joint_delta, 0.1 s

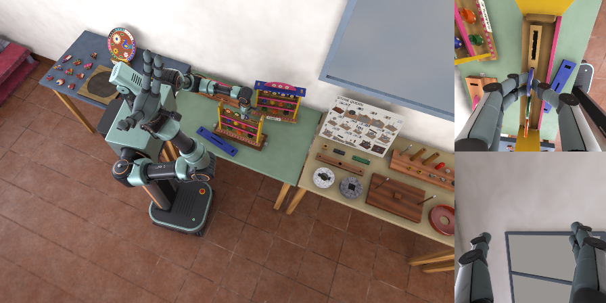R joints 103 -10 101 -35 -41 -76, 320 -258 2088, 22 -31 93, 15 95 28, 126, tips 0 -75 146, 12 74 147, -12 74 147. L joints -2 38 103 34 -98 89, 412 428 1006, 1 8 -100, -14 -99 -8, 0, tips 0 8 145, 12 -8 147, -12 -9 146. Torso joints 921. Base. Camera 591 -562 2553, -13 42 -90, 97 25 -3

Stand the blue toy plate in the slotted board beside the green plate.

Ri500500500m500500500 L500496495495504496500t500480489i500518491m500516492
